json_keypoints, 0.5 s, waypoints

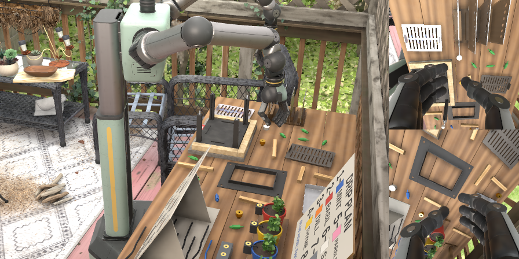R 551 -384 272, 6 -2 -100, 95 30 5, 16, tips 0 -18 145, 23 16 146, 0 16 146, -23 16 146. L 578 116 314, 0 0 -100, 92 -38 0, 23, tips 0 21 145, 23 -19 146, 0 -19 146, -23 -19 146. Base. Camera 291 -2038 1113, -2 88 -47, 100 3 2
{"right": {"points": [543.3, -381.7, 391.7, 533.7, -389.4, 271.0, 567.7, -378.7, 272.9], "thumb": [0.0, -17.6, 144.7], "index": [23.0, 15.8, 146.3], "middle": [0.0, 15.8, 146.3], "ring": [-23.0, 15.8, 146.3]}, "left": {"points": [577.9, 116.6, 434.3, 597.7, 107.9, 314.3, 558.3, 124.2, 314.2], "thumb": [0.0, 20.9, 144.9], "index": [23.0, -19.4, 146.4], "middle": [0.0, -19.4, 146.4], "ring": [-23.0, -19.4, 146.4]}, "base": [0.0, 0.0, 0.000]}

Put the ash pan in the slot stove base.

{"right": {"points": [632.3, -455.4, 242.6, 635.7, -458.6, 121.3, 671.2, -462.9, 127.8], "thumb": [0.0, -18.0, 144.7], "index": [23.0, 16.1, 146.4], "middle": [0.0, 16.1, 146.4], "ring": [-23.0, 16.1, 146.4]}, "left": {"points": [578.2, 116.8, 434.2, 598.1, 108.0, 314.3, 558.4, 124.4, 314.2], "thumb": [0.0, 20.7, 145.1], "index": [23.0, -19.9, 146.6], "middle": [0.0, -19.9, 146.6], "ring": [-23.0, -19.9, 146.6]}, "base": [0.1, 0.1, 0.000]}
